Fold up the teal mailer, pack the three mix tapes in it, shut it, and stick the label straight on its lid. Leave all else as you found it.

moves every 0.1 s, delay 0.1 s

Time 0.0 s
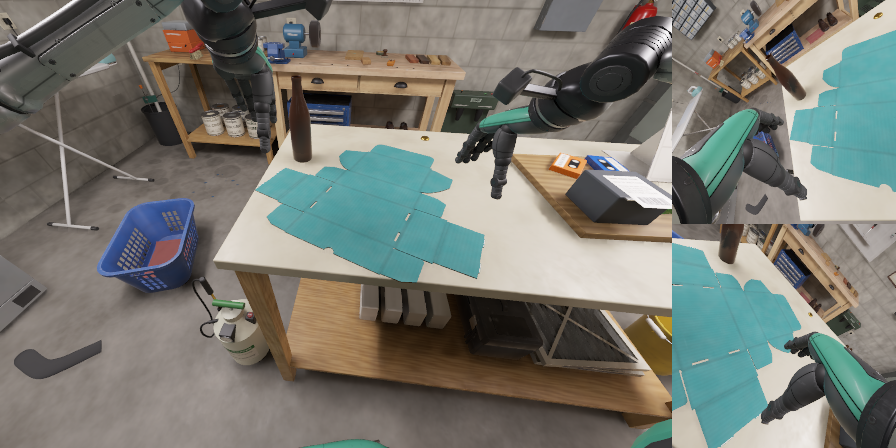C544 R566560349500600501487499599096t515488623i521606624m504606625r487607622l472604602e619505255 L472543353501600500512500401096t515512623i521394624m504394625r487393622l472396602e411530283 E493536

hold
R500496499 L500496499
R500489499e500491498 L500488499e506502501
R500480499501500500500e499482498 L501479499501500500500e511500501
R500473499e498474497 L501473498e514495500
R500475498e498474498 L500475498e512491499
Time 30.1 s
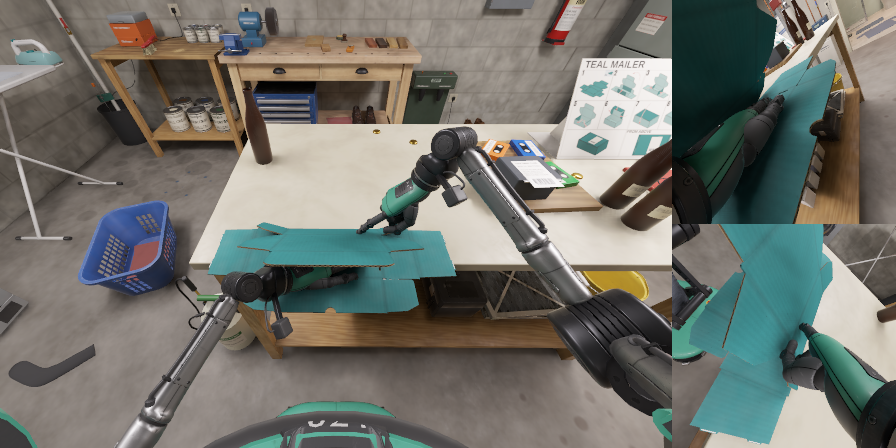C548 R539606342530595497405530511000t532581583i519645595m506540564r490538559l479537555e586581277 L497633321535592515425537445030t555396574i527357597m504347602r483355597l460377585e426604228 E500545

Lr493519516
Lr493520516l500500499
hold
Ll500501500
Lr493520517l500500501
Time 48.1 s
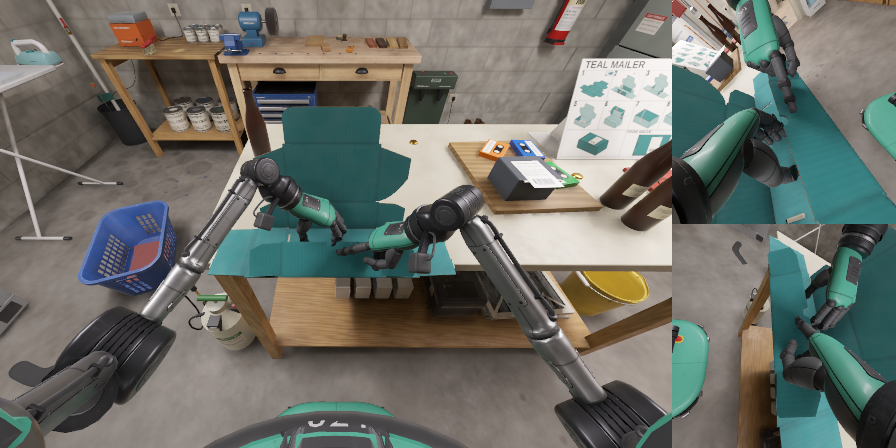C548 R527613321513599492416516552000t532581583i534649590m506540564r490538559l479537555e585596253 L491616341501600500400501497050t515485625i521421626m504421626r487420622l473418609e428590274 E500545

R509493483505499508500i488493509 Li500497500
R514492475505495509500i489494507
R518494473503493507500i492497503
R518498480501493504500i497499500
R514501488500494501500i506504495 Lt498501499m500499500
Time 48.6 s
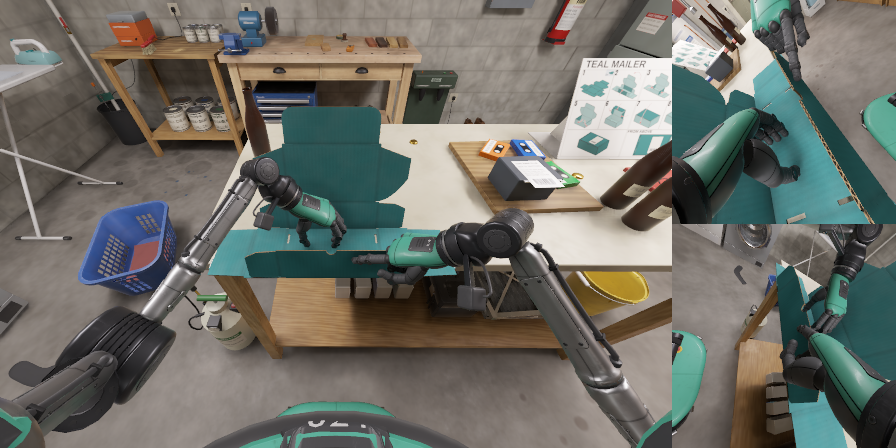C548 R532610310500600500411500546000t532581583i519641599m506540564r490538559l479537555e593596238 L491616341501600500400501497050t516486625i521421625m504421625r487420622l473418609e428590274 E500545

R512502494499495500500i511503495e505497491
R511502496499496500500i508502497e504498493
R510503496499496500500i502500501 Li499497500
R511503496500496499500 Lt501499500
R513502497500497499500
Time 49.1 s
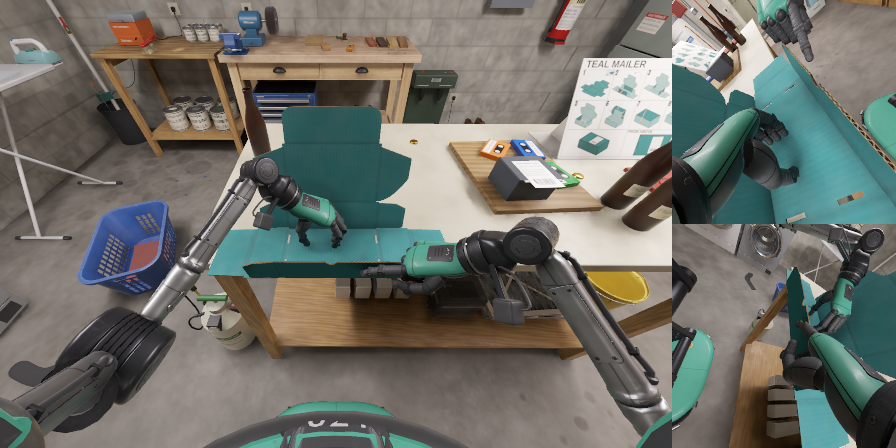C548 R538610307499600500408499538000t532581583i528645595m506540564r490538559l479537555e597594232 L491616341501600500400501497051t514487624i521420625m504421625r487420622l473418609e428590274 E500545

R512501497500497500500i499500500 Lt501499501
R507501499i500501498 Lt501499501
R503501500499499500500
Ri500502497 Lt501499501
Ri500504495
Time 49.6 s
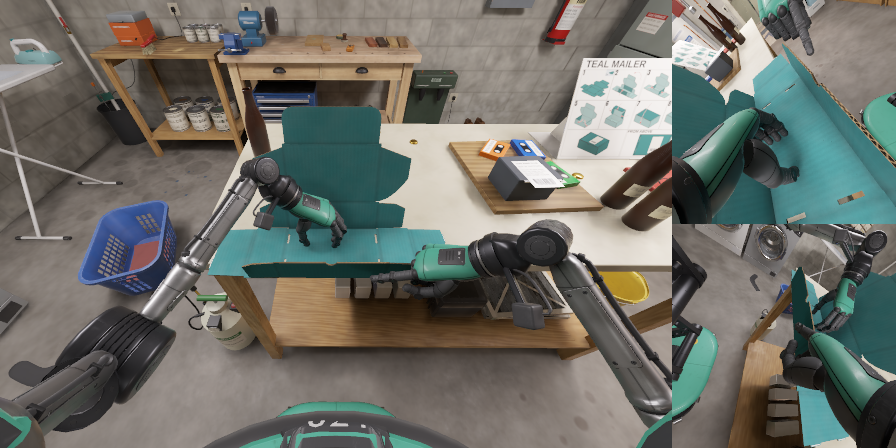C548 R542611306500600500406500535000t532581583i527643598m506540564r490538559l479537555e599592229 L491616341501600500400501497051t514486624i521420625m504421625r487420622l473418609e428590274 E500545

Lt502499500i499498501
Ri500502497
R499501502 Lm500499501
R499501503i500498502
Ri500498503 Li499499500
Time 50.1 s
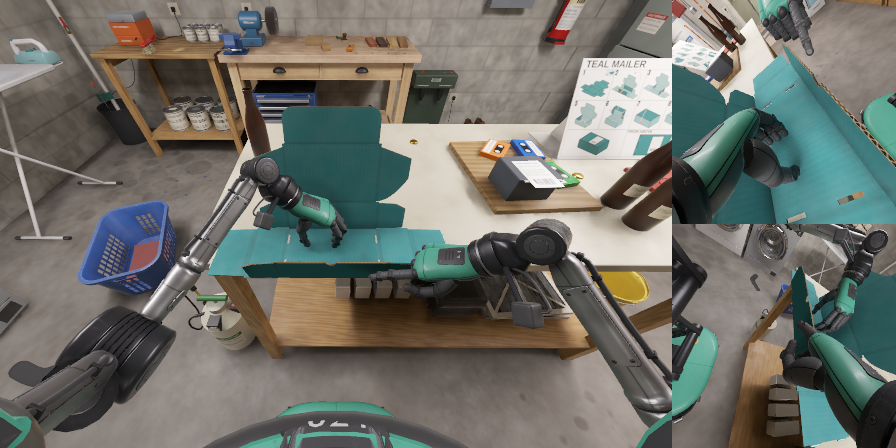C548 R542611306500600500406500535000t532581583i527646594m506540564r490538559l479537555e599592230 L491616341501600500400501497050t516485625i521420626m504421625r487420622l473418609e428590274 E500545

hold
hold
R519498498500498499500i500500499 Li500499500
R538497495499496498500i500501498 Lm500499500
R550496494499496498500i500502497e514488484
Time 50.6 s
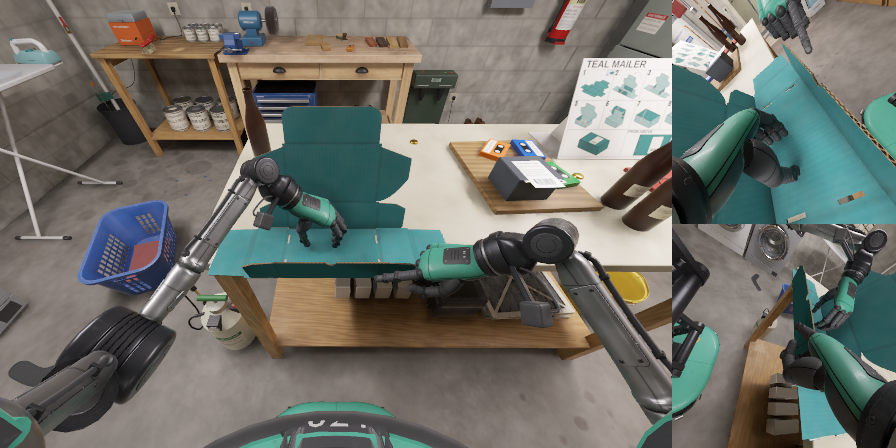C548 R547610305501600500406501534000t532581583i527643598m506540564r490538559l479537555e600591229 L491616341501600500400501497050t516485625i521420626m504420625r487420622l473418609e428590274 E500545

R548496494499496498500i501504495 Lt500501500
R534497496499497499500
R518498499499498499500 Lt499500500
R507500501i499500500 Li500499500
Ri500499501 Li500499500
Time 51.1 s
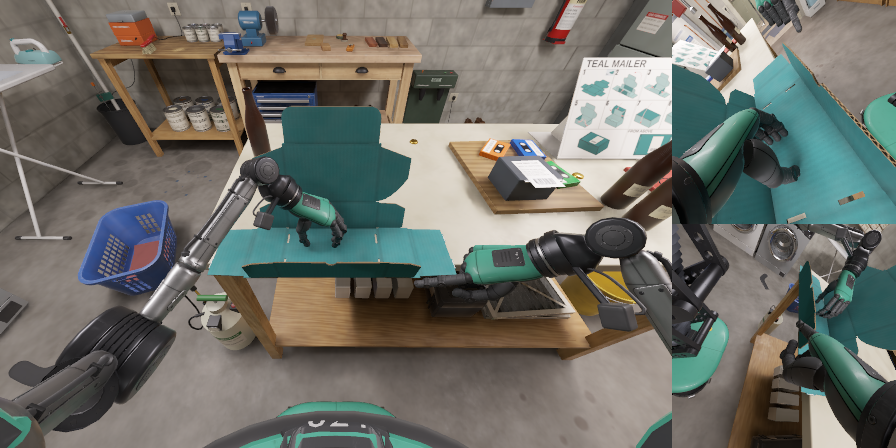C548 R564609303503600499404503529000t532581583i527646593m506540564r490538559l479537555e605586223 L491616341501600500400501497050t516486624i521420625m504421625r487420622l473418609e428590274 E500545

Ri500499501 Li500501500
Ri500498502 Li500501500
R502500503
R516500515500498500500 L499507500
R529501530500497500500 L499508500
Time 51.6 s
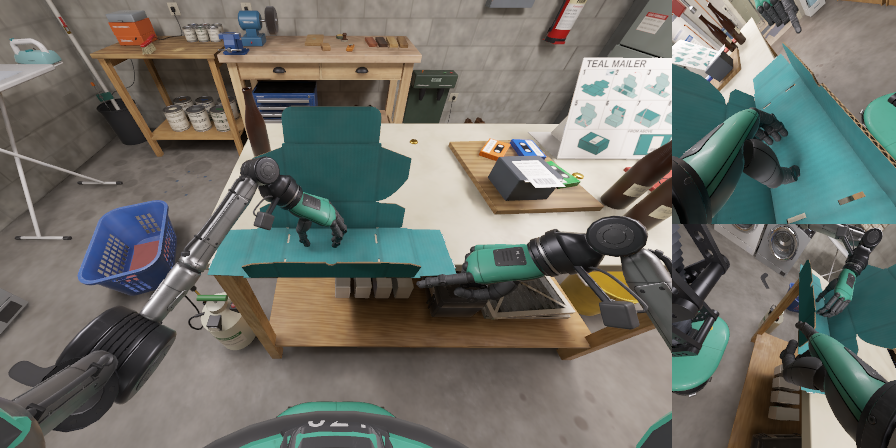C548 R565609304503600499404503528000t532581583i527644596m506540564r490538559l479537555e605586224 L491616341501600500400501497050t516486624i521420625m504421625r487420622l473418609e428590274 E500545

R528502543500498499500
R517503550
R508502554500502498500 Lm500499501
R503502556500503498500 Lt499499500
R501503557500503498500
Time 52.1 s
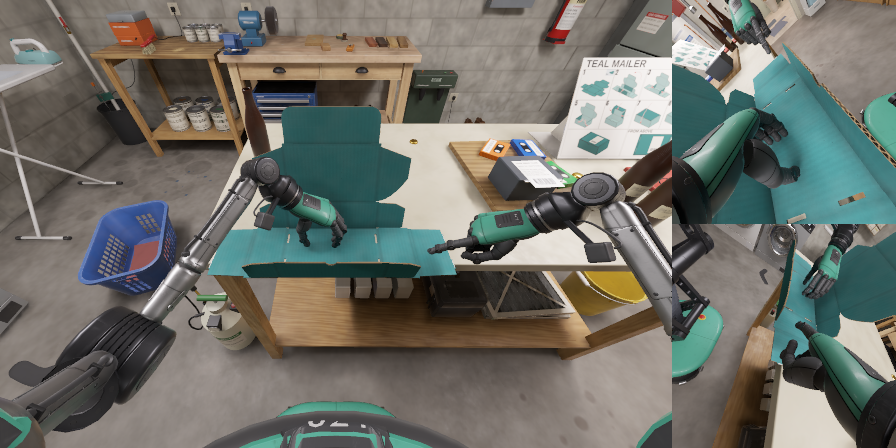C548 R575610327504600498404505527000t532581583i527644596m506540564r490538559l479537555e608583243 L491616341501600500400501497050t515486624i521421625m504421625r487420622l473418609e428590274 E500545

R500503557500503498500
R499503556501503499500 Li500501501
R496503553501503499500 Lt498499500
R491504546501503499500
R486504538 Lt498499499
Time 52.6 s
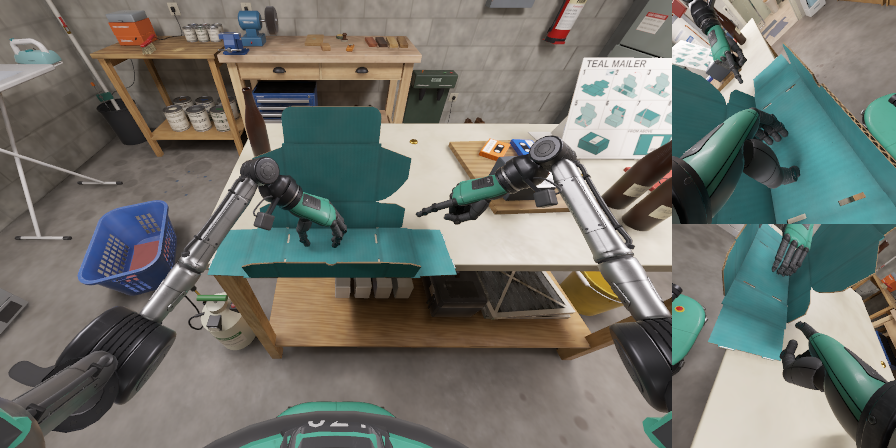C548 R575611354506600497406507532000t532581583i527644596m506540564r490538559l479537555e599578268 L491616341501600500400501497050t515486624i521421626m504421625r487420622l473418609e428590274 E500545

R478503524 Lm500498500
R472502511501498500500 Li501500500
R473503499501497500500 Lt501500500
R479504491501497500500
R488501481500500498500 Lt502501501
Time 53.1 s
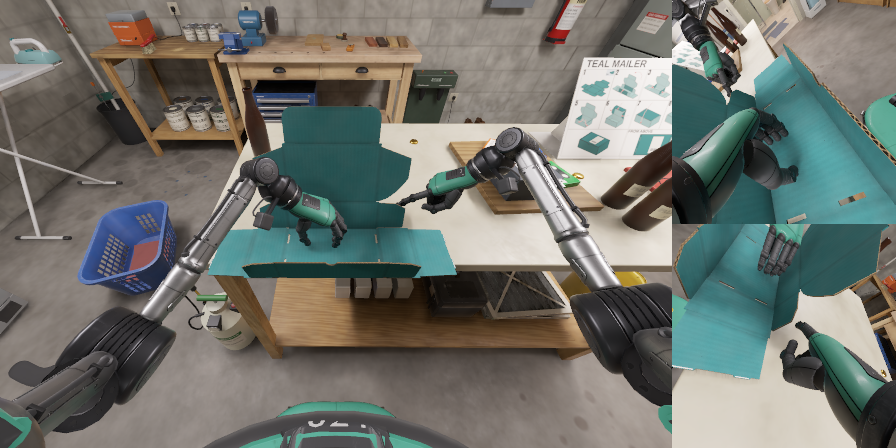C548 R564612361506600498405507531000t532581583i527644596m506540564r490538559l479537555e591577277 L491616341502600500400502497050t514485624i521421625m504420625r487420622l473418609e428590274 E500545

R494497473499504497500
R496494466498508496500i500499501e513514471
R494493463497511496500 Li499500500
R489493463497514495500i502499501
R484493466497515494500 Lt502501500
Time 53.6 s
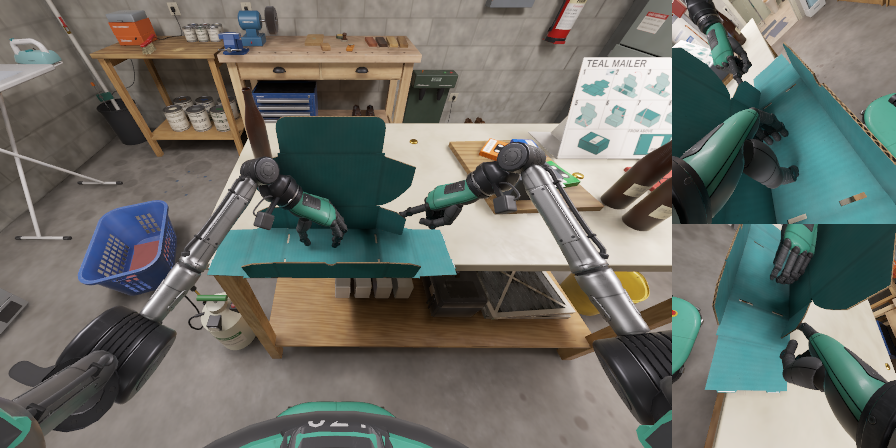C548 R560610345512599494410513542000t532581583i526643597m506540564r490538559l479537555e596583265 L491616341501600500400501497050t514485624i521421625m504420625r487420622l473418609e428590274 E500545

R479495470496516495500i504500500 Lt503502501
R477496474496517495500i505501499
R475498477496518496500i505501499 Lm500500501
R474499480496518496500i504501499
R471500484495518496500i502501499 Lt504502500
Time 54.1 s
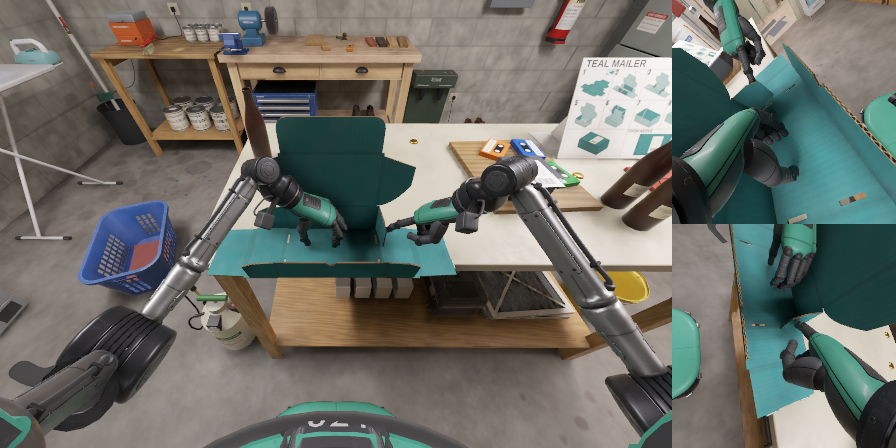C548 R549608330517597484429523566000t532581583i529643597m506540564r490538559l479537555e597587257 L491616341501600500400501497049t514485625i521421625m504420625r487420622l473418609e428590274 E500545

R468500489495518496500i499501499
R468501494496517497500i497500499 Lt504502500
R470502498498515498500i495503496
R475502502499512499500i495503495
R480502505499509500500i497502497
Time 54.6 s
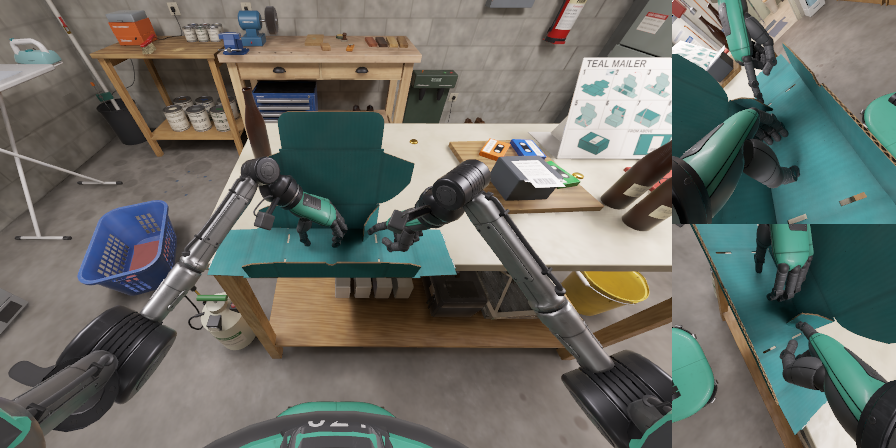C548 R534608325515595474453530583000t532581583i525645595m506540564r490538559l479537555e588591260 L491616341501600500400501497050t515486625i521421625m504421625r487420622l473418609e428590274 E500545

R486501506499505500500i501499500 Li499499500
R491501506i505497504
R496501504500501500500i509495506 Lm501500500
Ri510495506
Ri507495505
